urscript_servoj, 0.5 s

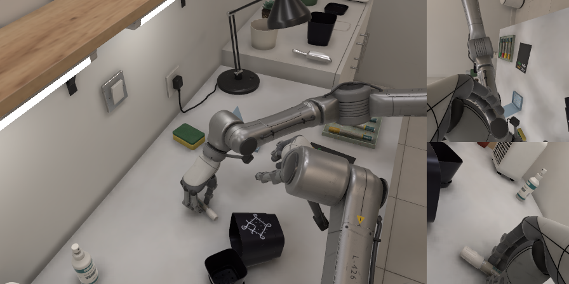R joints 72 16 -60 61 77 -55 -14, 764 86 766, 0 0 -100, 41 91 0, 14, tips 16 34 134, 26 64 136, 7 63 136, -12 46 60. L joints 53 63 -26 137 82 -63 -41, 568 127 1027, 69 -17 -70, 27 96 4, 45, tips 14 -21 134, 26 -81 135, 7 -81 135, -11 -43 72. Torso joints 590. Camera 423 674 1608, 33 -66 -67, -90 -43 -3
servoj([1.2581, 0.2864, -1.0532, 1.0651, 1.3473, -0.9624, -0.2407]) # right
rq_move(221) # right
set_thumb([0.016, 0.034, 0.134]) # right
set_index([0.026, 0.064, 0.136]) # right
set_middle([0.007, 0.063, 0.136]) # right
set_ring([-0.012, 0.046, 0.060]) # right
servoj([0.9216, 1.0977, -0.4585, 2.3867, 1.4367, -1.1025, -0.7158]) # left
rq_move(146) # left
set_thumb([0.014, -0.021, 0.134]) # left
set_index([0.026, -0.081, 0.135]) # left
set_middle([0.007, -0.081, 0.135]) # left
set_ring([-0.011, -0.043, 0.072]) # left
set_torso([0.590])

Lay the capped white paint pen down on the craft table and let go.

servoj([1.2580, 0.2859, -1.0532, 1.0639, 1.3478, -0.9623, -0.2416]) # right
rq_move(179) # right
set_thumb([0.015, 0.027, 0.135]) # right
set_index([0.026, 0.075, 0.135]) # right
set_middle([0.007, 0.073, 0.135]) # right
set_ring([-0.011, 0.043, 0.068]) # right
rq_move(144) # left
set_thumb([0.013, -0.020, 0.135]) # left
